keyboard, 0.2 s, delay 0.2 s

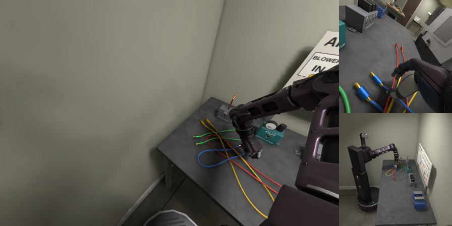R 362 488 261, 12 99 7, 47 0 -88, 29, tips 13 18 105, 20 60 105, 5 60 105, -8 34 55, -18 33 50. Base. Head -7 43. Camera 538, 0 69 73, 100 0 0

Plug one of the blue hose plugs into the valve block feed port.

-
